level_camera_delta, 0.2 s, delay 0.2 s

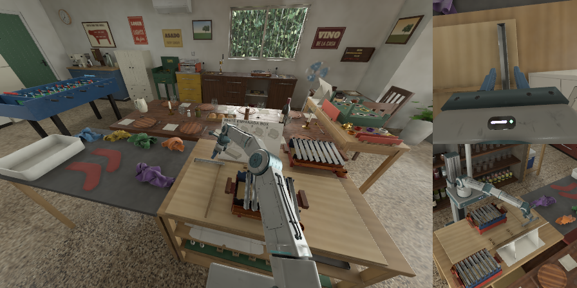R -18 630 738, -41 91 9, 22 0 98, 39. Base. Camera 726, 0 59 81, 100 0 0

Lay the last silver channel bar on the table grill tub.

R512503497499500495500 B500500500
